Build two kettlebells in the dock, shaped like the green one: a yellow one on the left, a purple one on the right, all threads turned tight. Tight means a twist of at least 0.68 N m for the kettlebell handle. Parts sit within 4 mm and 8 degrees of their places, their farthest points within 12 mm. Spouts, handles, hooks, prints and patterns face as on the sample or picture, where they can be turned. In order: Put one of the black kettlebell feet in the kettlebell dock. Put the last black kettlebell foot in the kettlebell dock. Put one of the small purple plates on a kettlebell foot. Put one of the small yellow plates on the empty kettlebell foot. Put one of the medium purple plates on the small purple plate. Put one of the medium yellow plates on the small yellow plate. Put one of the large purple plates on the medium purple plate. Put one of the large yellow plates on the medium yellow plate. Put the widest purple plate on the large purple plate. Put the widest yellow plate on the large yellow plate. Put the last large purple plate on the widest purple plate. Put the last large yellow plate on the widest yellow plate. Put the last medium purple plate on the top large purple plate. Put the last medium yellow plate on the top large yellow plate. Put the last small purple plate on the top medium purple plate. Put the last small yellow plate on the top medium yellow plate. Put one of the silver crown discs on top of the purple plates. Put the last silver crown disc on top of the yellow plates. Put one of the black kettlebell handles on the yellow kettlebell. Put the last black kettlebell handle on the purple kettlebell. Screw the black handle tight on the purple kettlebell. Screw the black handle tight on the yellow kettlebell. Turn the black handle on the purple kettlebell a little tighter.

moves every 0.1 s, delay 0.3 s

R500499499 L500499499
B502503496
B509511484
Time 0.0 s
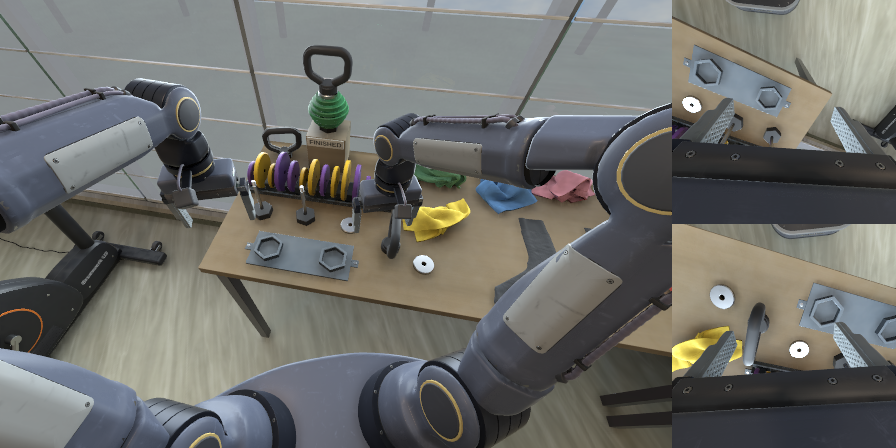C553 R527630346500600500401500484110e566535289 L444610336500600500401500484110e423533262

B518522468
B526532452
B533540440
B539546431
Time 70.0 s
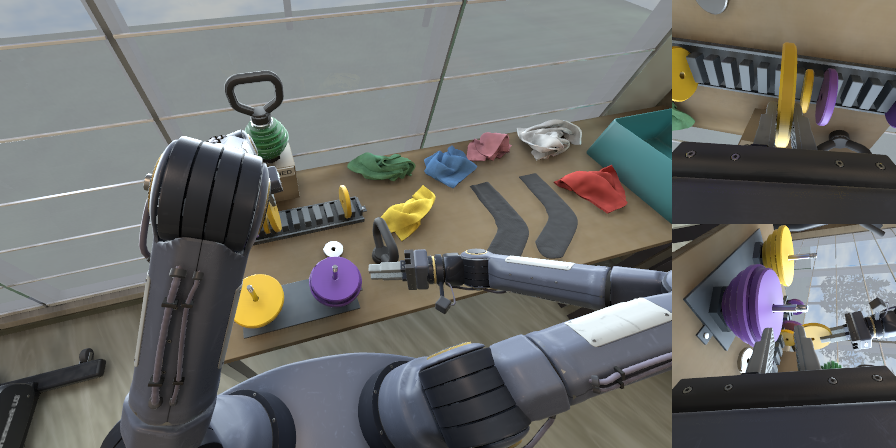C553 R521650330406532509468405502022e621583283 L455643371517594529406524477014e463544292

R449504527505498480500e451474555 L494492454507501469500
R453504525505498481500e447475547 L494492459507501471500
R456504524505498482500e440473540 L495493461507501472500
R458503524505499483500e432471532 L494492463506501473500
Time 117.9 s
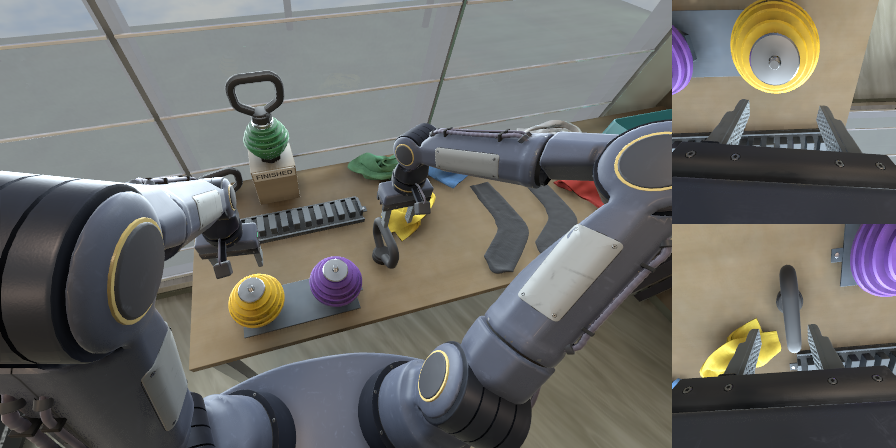C553 R536647360500600500403500475052e584554308 L443644334492599507400493494076e461534272

L467505565509527511500
L467505565508527511500
L468504566508527511500
L468504566509527510500e473525534
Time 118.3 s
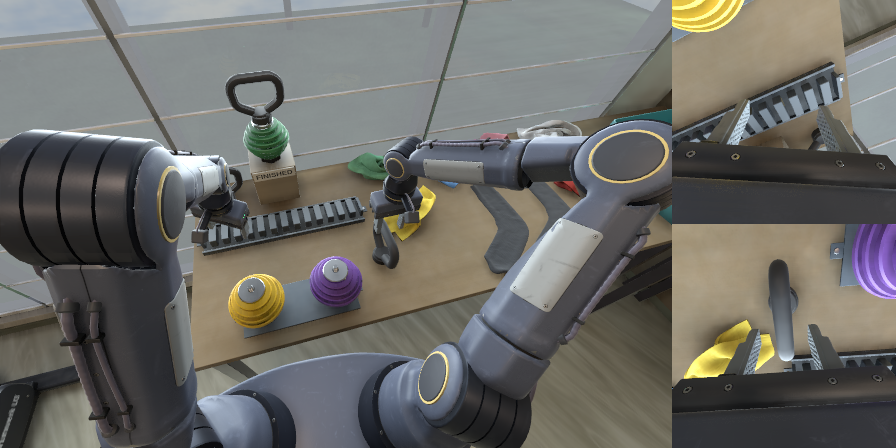C553 R535651360500600501403500474052e584556310 L430646361484596522407477529076e456541288

L469504565509527510500e470528532
L469504564509527510500e465531531
L471503562508526510500
L472504558508524509500
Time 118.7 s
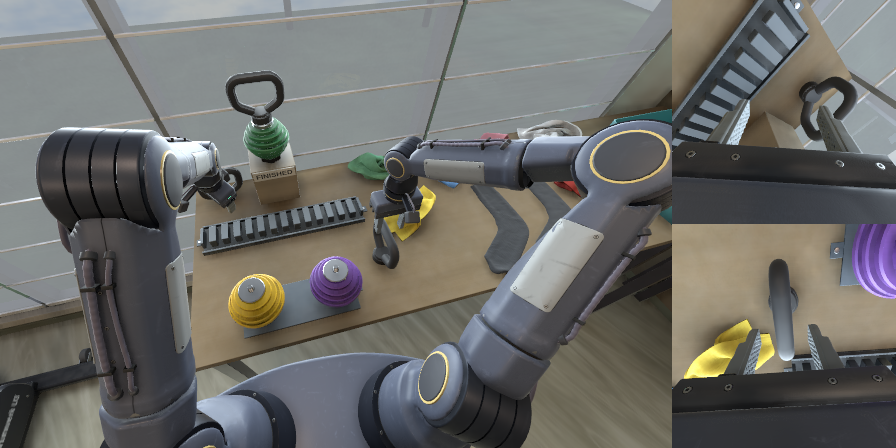C553 R535651360500600501403500474052e584556310 L417648388482590539429460558076e445551302

L480506543506517506500
L488508527504509503500
L496506513502504501500
hold
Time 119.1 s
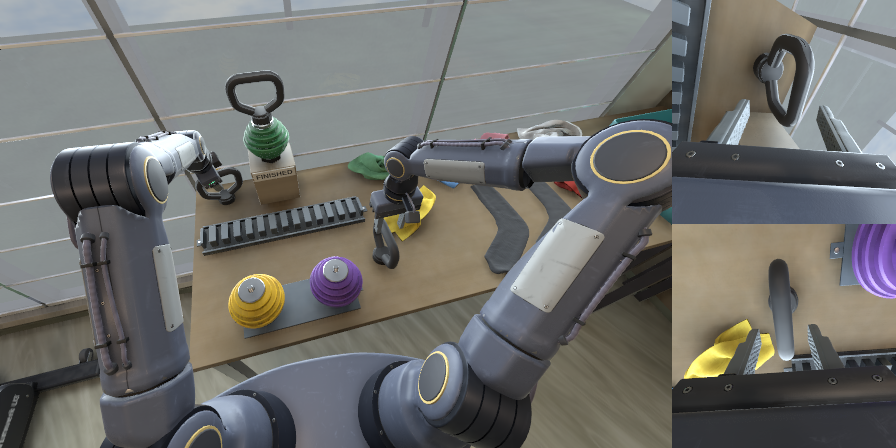C553 R535651360500600501403500474052e584555310 L407650411486584552455448572076e431564312

L500499500
L501499499501500500500
hold
L500499499
hold
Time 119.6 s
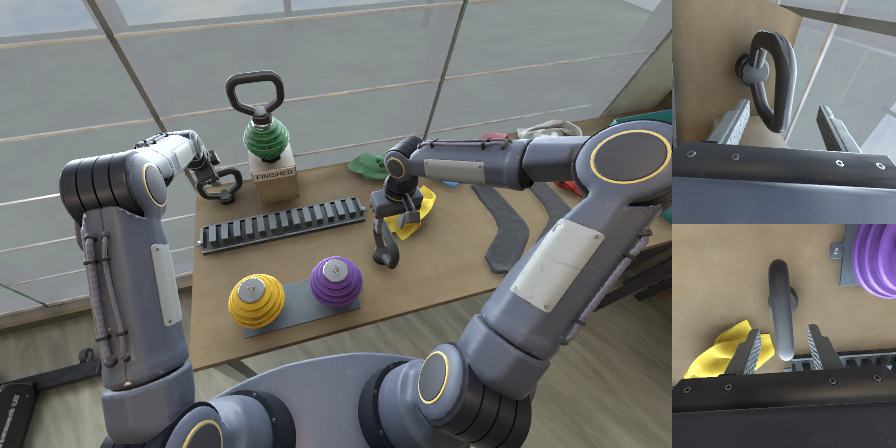C553 R535651360500600501403500474052e584555310 L405652415487583554458446573076e429568314

hold
L501499499
R501500499
hold
hold
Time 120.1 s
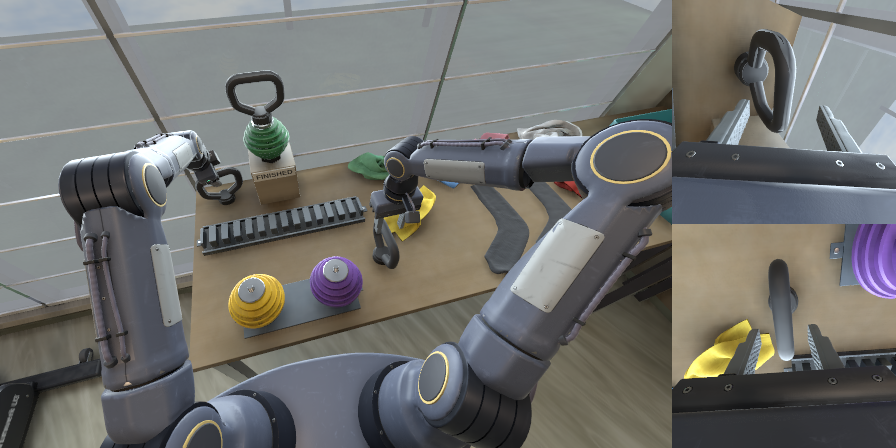C553 R535651360500600501403500474052e584555310 L405652415487583554458446573076e429567314

hold
R500507500 L499507504500500500476
R499516500 L498515509
R499525500500499500500 L497523513
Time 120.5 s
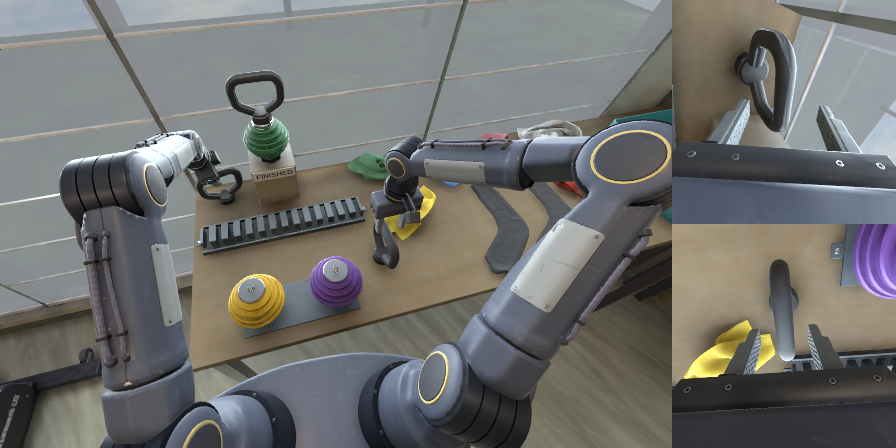C553 R535651360500600501403500474052e584556310 L406652415487583554458446573076e429567314

R500529499 L496524515
R501526498 L496521513
R500520498 L497516510
R499510499500500500500 L498508505
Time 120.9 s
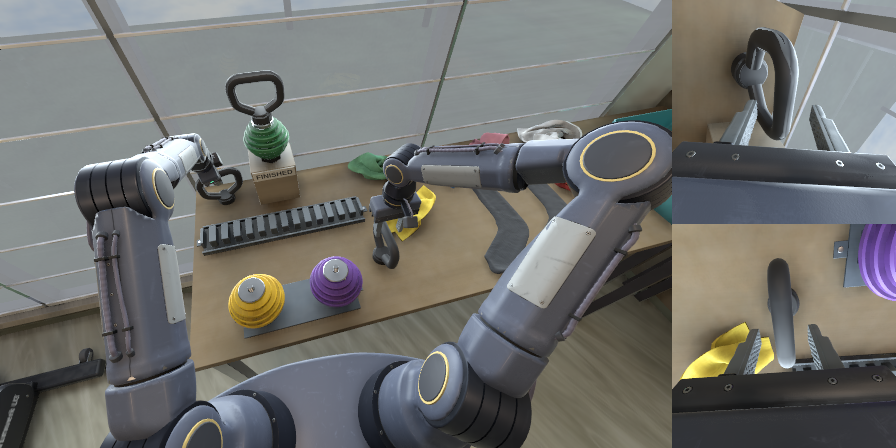C553 R535658360500600500404500473052e584559314 L405659419487583554458446573052e428576319

hold
hold
hold
R500499499500500500460 L500499499500500500460
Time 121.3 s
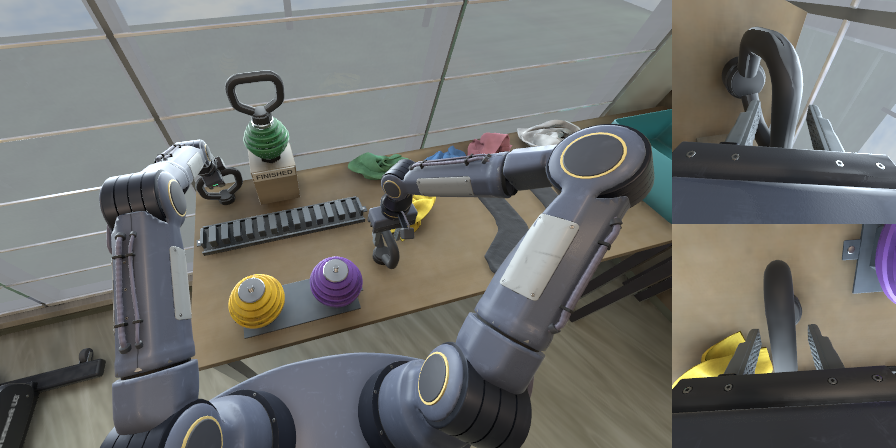C553 R535666360500600500404500473052e584562317 L404665423487583554458446573052e428582321

R500499499500500500460 L500499499500500500460
R500499499500500500460 L500499499500500500460
hold
L500499499501500500464
R500499499500500500460
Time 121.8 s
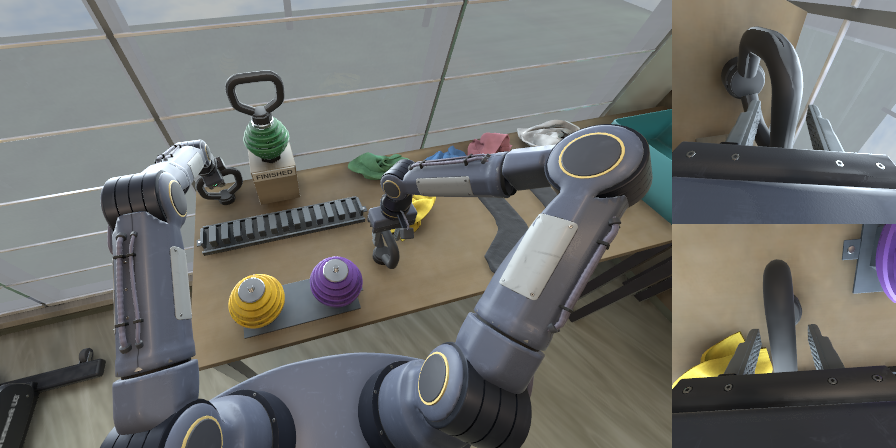C553 R535665360500600500404500473052e584562317 L404664423487583554458446573037e428582322

L500499499500500500500
hold
L500497499
L500489499500499500500
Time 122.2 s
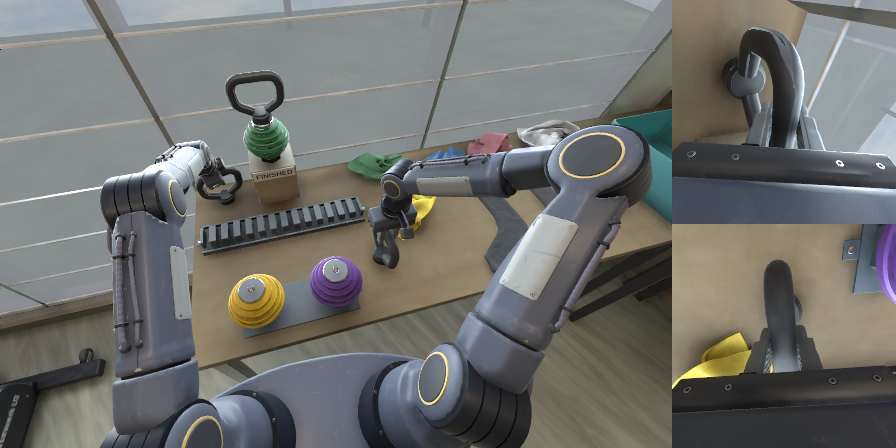C553 R535665360500600500404500474025e584562317 L404665423487583554458445573025e428582321

L501478497500498500500
R500500499 L503469491501492500500
L507466481501484500500
L511473471500475500500
L513477464500469500500
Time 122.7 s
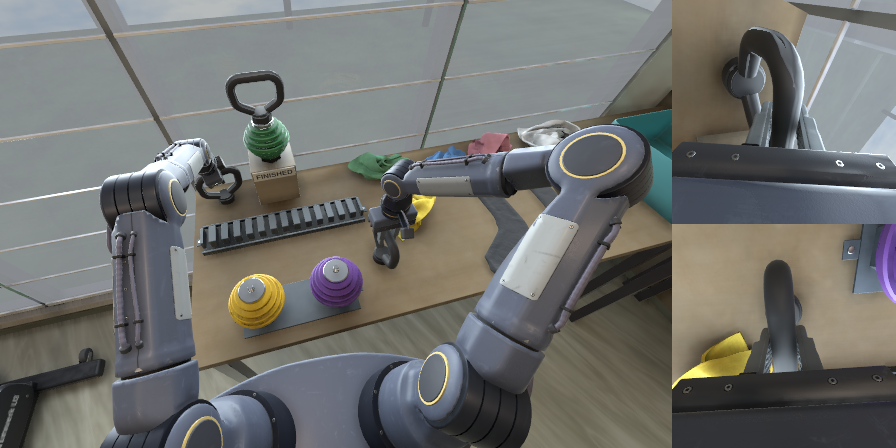C553 R535665359500600500404500474025e584562316 L404660422486583554457446572025e430577320

L513482460500465500500
R500498499 L513481458500464501500e562492491
R500490499 L514481458500464501500
R499478498500498500500e502493492 L515481457500463501500
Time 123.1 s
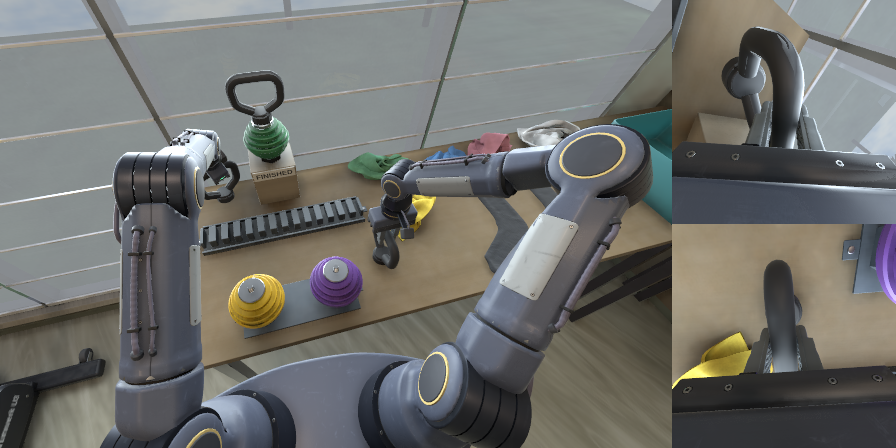C553 R535665360500600500404500474025e584562317 L408651410468583545433446552025e451566315

R494460495501491500500e502486485 L515481456501463500500
R488445490501482500500e501481480 L514483456500464500500
R483439486501473500500 L515483456500464500500
R480440483501468500500 L516483456500464501500
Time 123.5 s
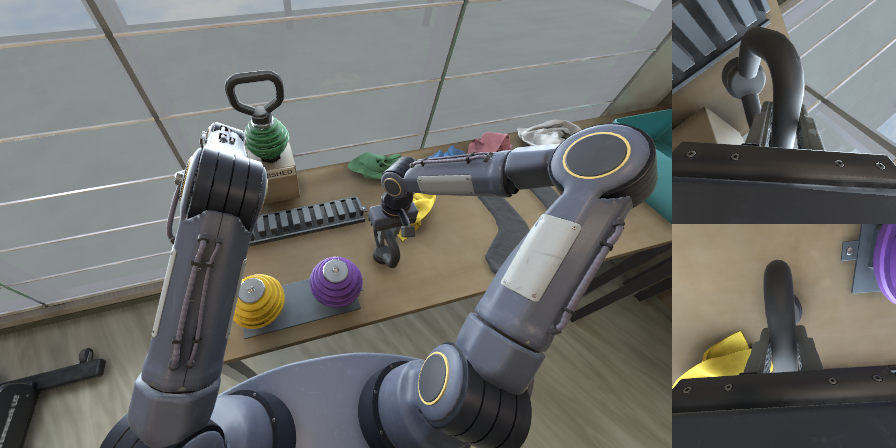C553 R535660359500600499404500471025e584559313 L414645393449583523417446512025e470566310

R478443482500465500500 L518482456500464501500
R478445482500465500500 L518482456500464501500
R478450482500465500500 L518483456500463500500
R479457482501466500500e498496495 L518483456500464500500e507502497
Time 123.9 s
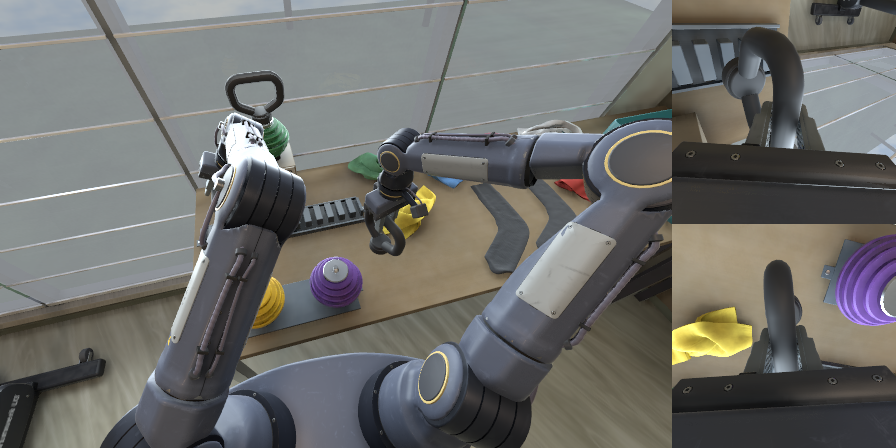C553 R528638354500600500422500437025e583551304 L420639376444583496421446470025e479566307

R478465482501465501500e498500500 L519483457499464500500
R480472482500466501500 L521483458499464500500
R479480482500466500500 L521483458500464500500
R478486481500465500500 L521482457500463500500
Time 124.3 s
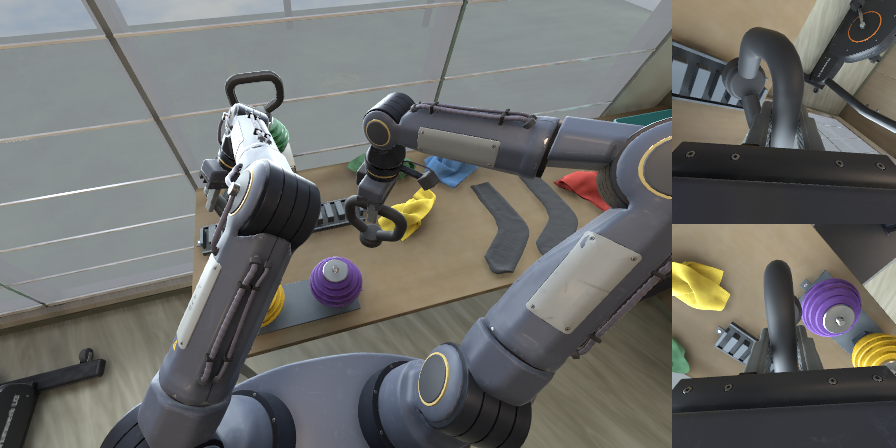C553 R520619347500600500462500407025e582548301 L428633359454583469446446435025e483566305

R478494481500465500500 L521482458499463500500
R479500481500465500500e495510518 L521482459499463500500
R479503482501465500500 L522483460499464500500
R480506482500467500500 L523482460500463500500
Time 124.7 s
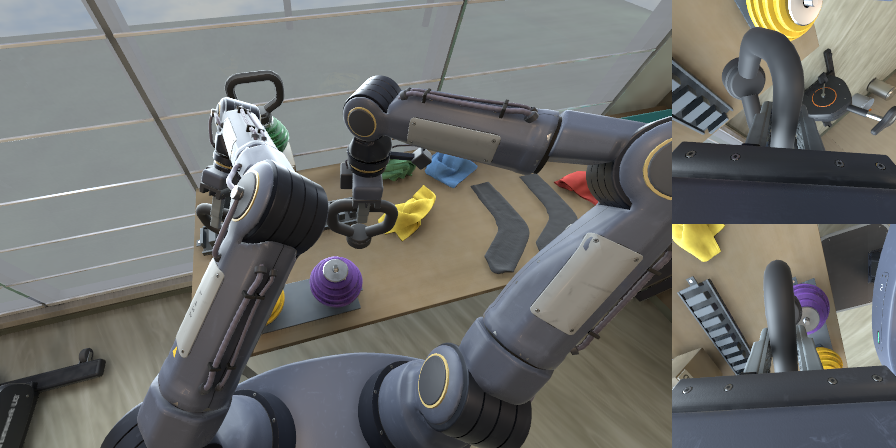C553 R511613340500600500511500401025e580549304 L437627343475584451484447417025e483561301

R483509484500472501500 L522482461500464500500e498478477
R486513487500478500500 L521483463499465500500e488469470
R492516492500487500500 L518489469499470500500e481469471
R496518496500494500500 L514498476499477500500e487479478
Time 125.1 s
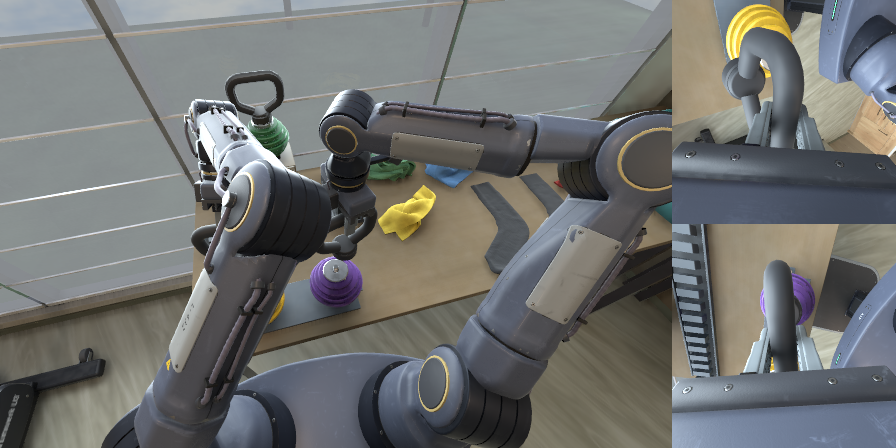C553 R503616333500600500556500417025e578553312 L446621327503584445527447420025e485554292

R499511498 L509508485500486500500e496492491
L505514492500493500500
L501510497500497500500
L499503498
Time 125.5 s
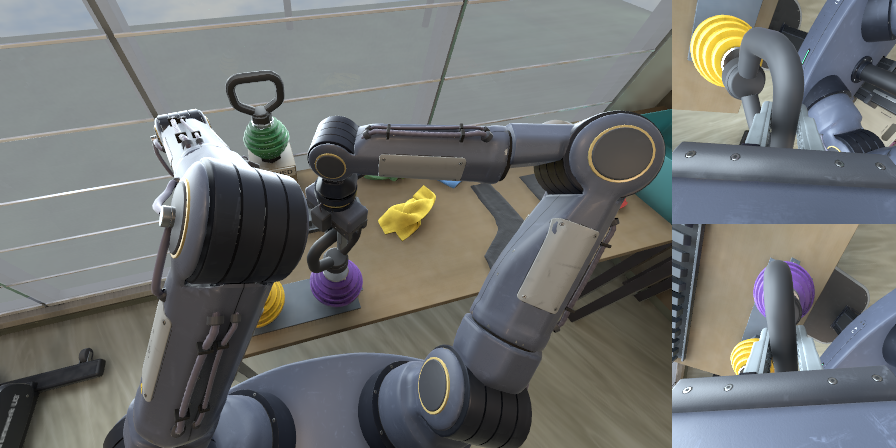C553 R500624331500600500570500428025e576556316 L453619316523583450556446437025e480545283

hold
R500497498
hold
R500498499 L499498500500500499500
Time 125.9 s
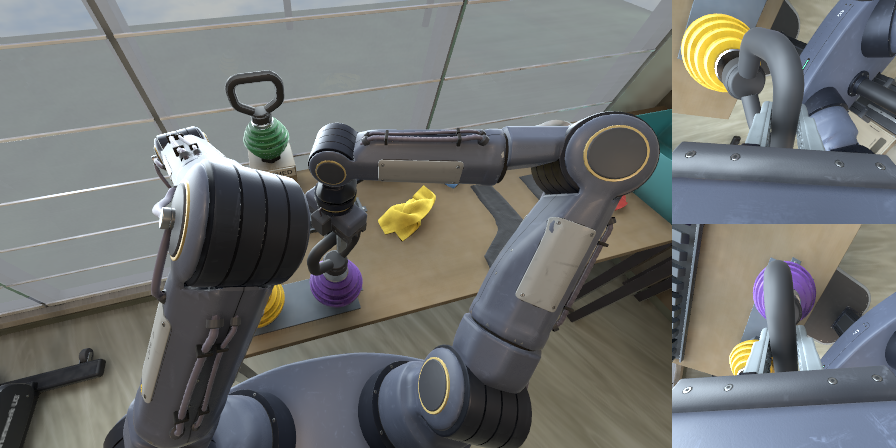C553 R500625331500600500569500428025e576556316 L454624315525583451558446439025e481546284

R500499499 L499500500
R500504499 L499504499
R501507498 L500507498
R501509498 L500509499
R500508499 L499509499
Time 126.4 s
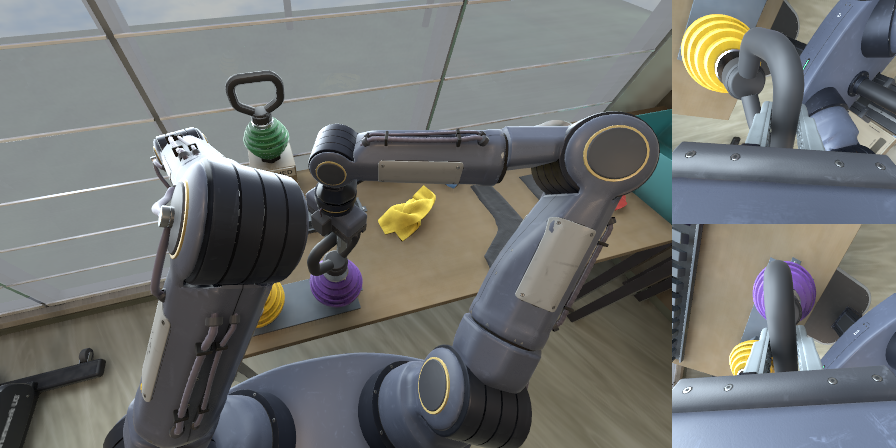C553 R500625331500600500569500428025e576557316 L453625315526583451558446439025e480546285

R499504499 L499505499
hold
hold
R500500498
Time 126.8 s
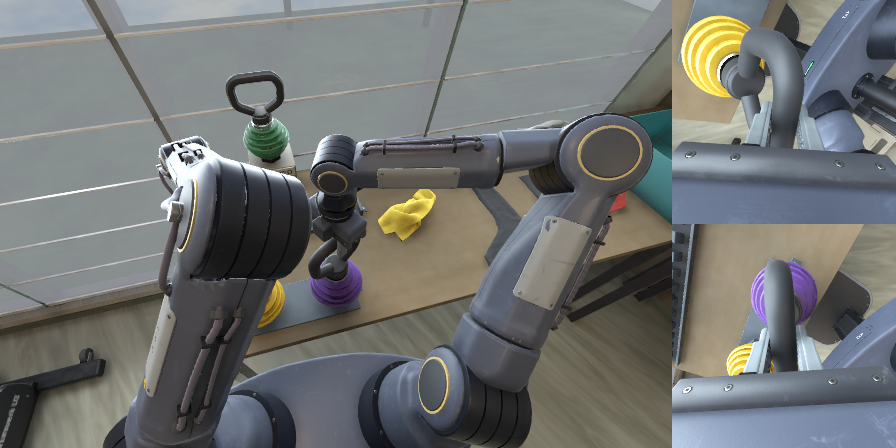C553 R500629331500600500569500428025e576558318 L453629315526583451558445439025e481547287

R500498499500501500500
R500498499500507500500
R500498499500516500500e499498498
R500498499500527500500
R500498499500535500500
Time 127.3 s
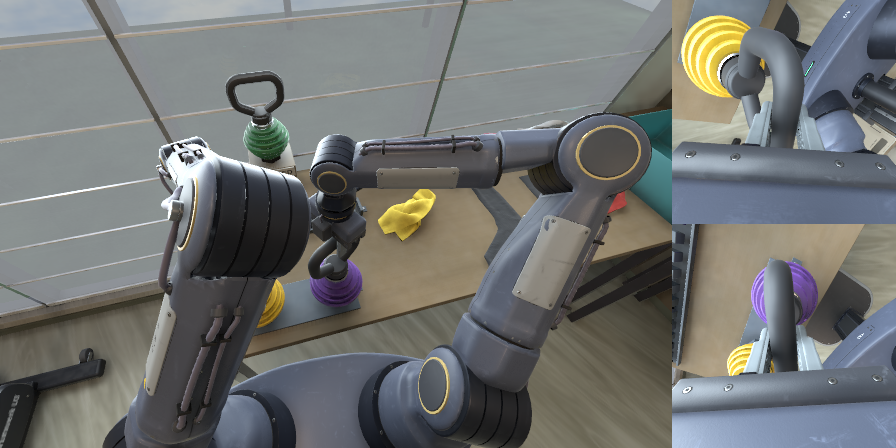C553 R500629331500600500567500426025e576557317 L453628315526583451558445439025e480547287

R500498499500539500500
R500498499500540500500
R500498499500533499500
R500498499500522499500e497496497
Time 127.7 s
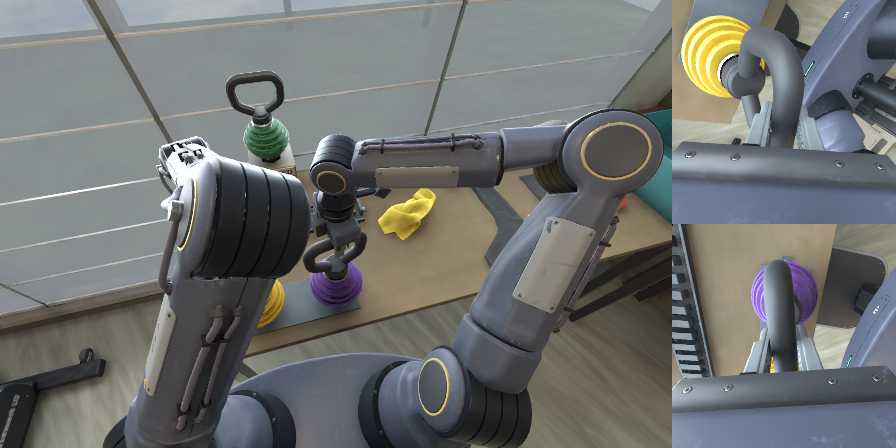C553 R500629331500600500528501404025e575553314 L453628315526583451558445439025e481547287

R500497499500511500500
hold
hold
R500500499500500500540
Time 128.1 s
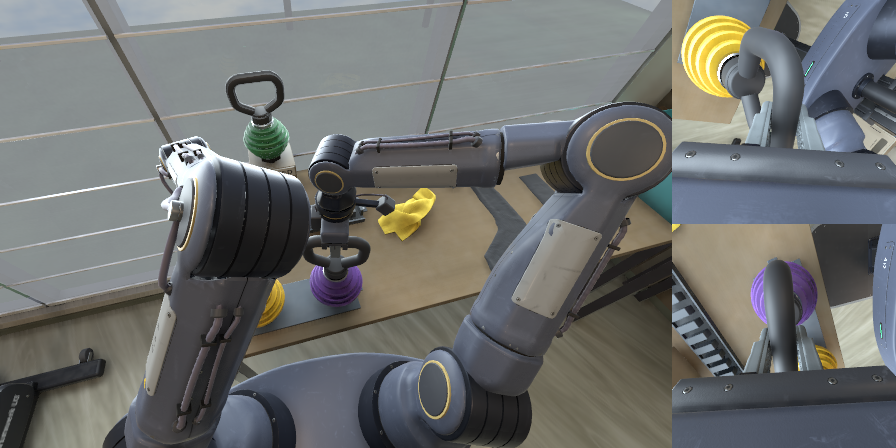C553 R500629331500600500494500400025e573551312 L453628315526583451558445439025e481547287

R500500499500500500540
R500500499500500500540
R500500499500500500540
R500500499500500500540
R500500499500500500540
R500500499500500500536
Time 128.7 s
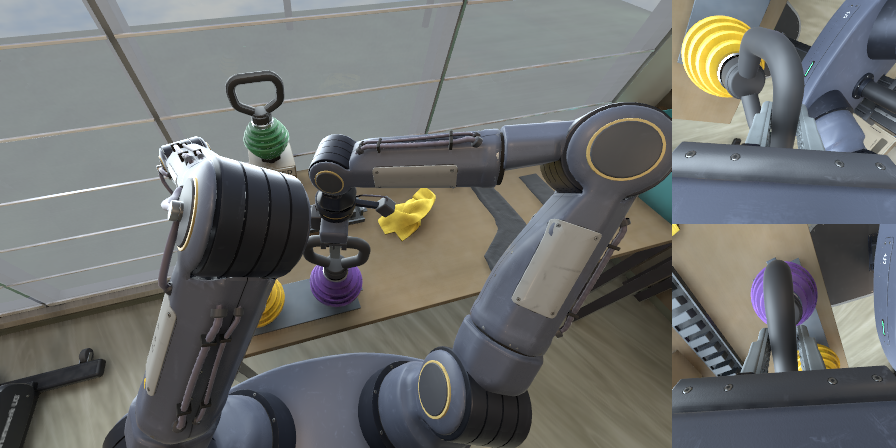C553 R500629331500600500493500400043e573551312 L453628315526583451558445439025e481547287

hold
hold
hold
hold
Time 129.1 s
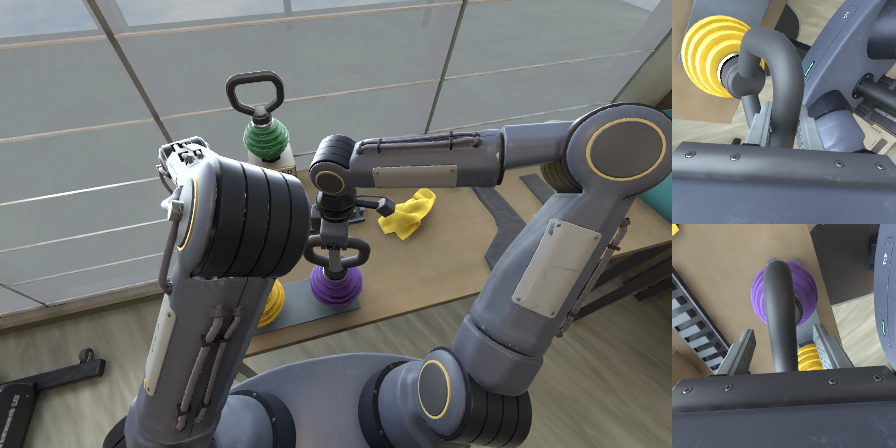C553 R500630331500600500493500400073e573551312 L453628315526583451558445439025e481547287

hold
R498499499
R490498501501500500500
R481496505503500499500
R473490516508500499500
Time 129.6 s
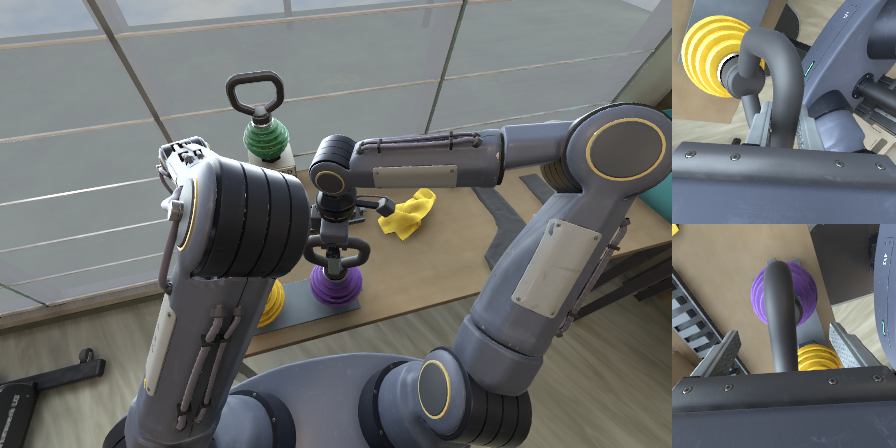C553 R500630331500600500493500400100e573551312 L453628315526583451558445439025e481547287

R470485529514500499500
R480484542519500499500 L500500499
R497487549521500499500e493497499 L500499499500501500500
R520491545517500500500e512497492 L499498499500507500500
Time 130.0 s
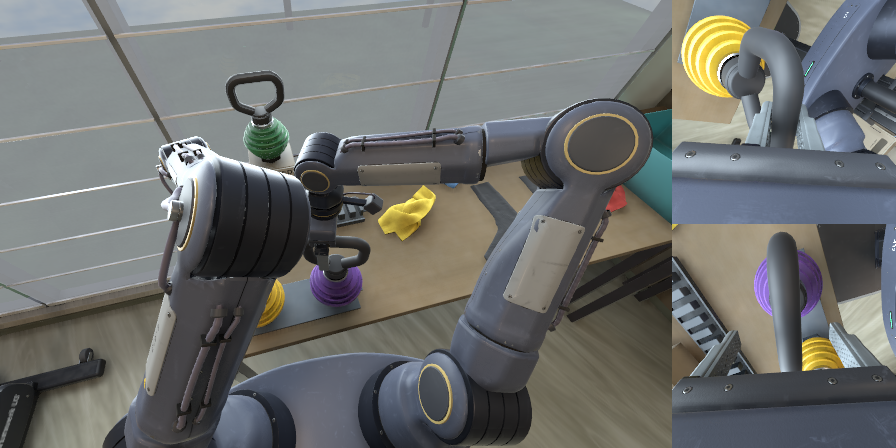C553 R492627336501600508493508401100e564551316 L453628315526583451558445439025e481547287

R537494536511500500500e526495485 L498498499500516500500
R547497516e532491475 L497498498500527500500
R548498500502500500500e532489468 L495498498500536500500
R538500488501500499500 L495498499500539500500
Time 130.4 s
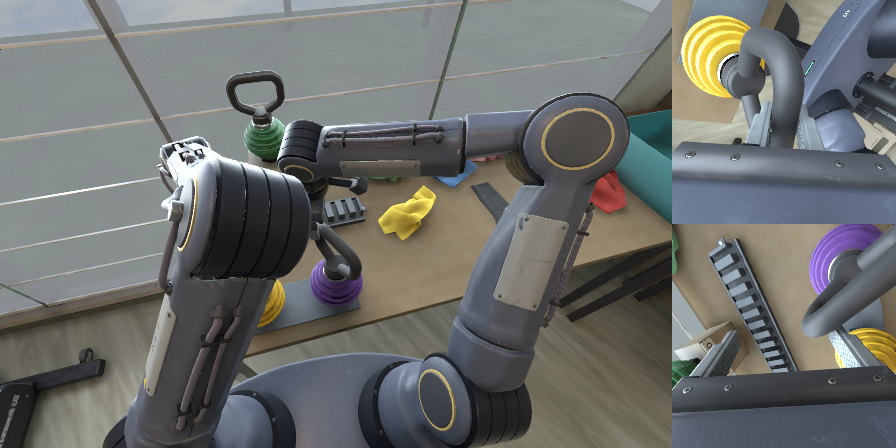C553 R494623354502595531493531405101e567549313 L453628315523583449554445436025e481547286

R525501485 L495498500500539500500
R510500488 L496498500500532500500
R504501494 L497498500500523500500
L498498500500511500500
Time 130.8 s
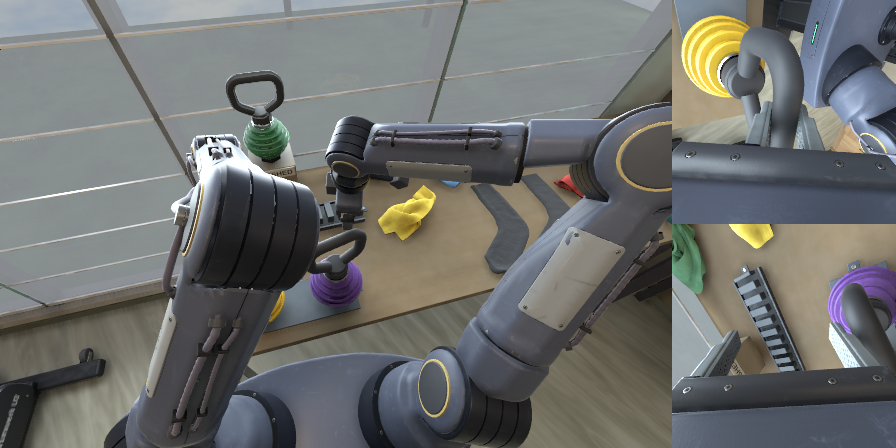C553 R510622354502594535493535406100e577545301 L451628314496583444517445418025e483546282

hold
hold
L500501499501500500540
L500501499501500500540
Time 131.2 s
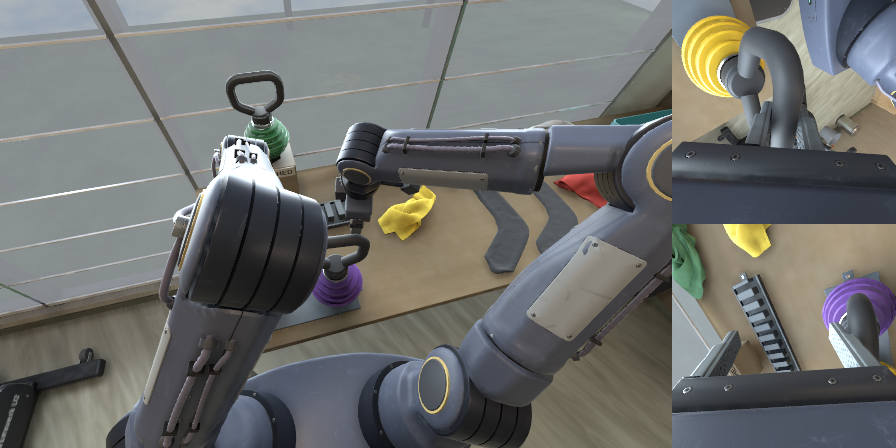C553 R512622352503594534493534406100e578544299 L450628315481583447494445417025e485545279

L500500499500500500540
L500500499500500500540
L499500499500500500540
L499500499500500500540
